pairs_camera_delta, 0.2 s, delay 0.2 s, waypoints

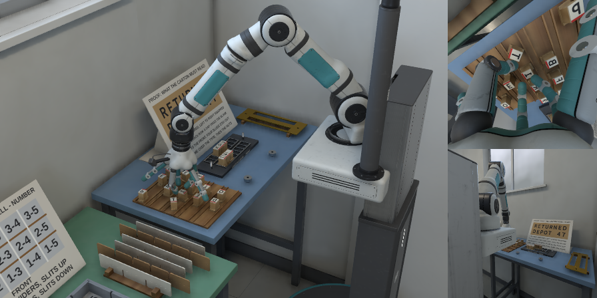R -146 123 2015, -7 86 51, 41 -44 80, 34, tips 0 -26 147, 113 -37 129, 15 20 146, -15 20 146, -113 -37 129. Base. Camera 1220, -1 -86 -51

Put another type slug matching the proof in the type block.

position x=-11 y=+18 z=-12 rotation rx=+0.0 ry=-6.5 rz=-2.8 grip=+1 thumb thumb_x=+0 thumb_y=-1 thumb_z=+0 index index_x=+0 index_y=+0 index_z=+0 middle middle_x=-1 middle_y=-1 middle_z=+0 ring ring_x=+0 ring_y=+0 ring_z=+0 little little_x=+1 little_y=+0 little_z=+1 | base forward=+0 left=+0 turn_left=+0.0
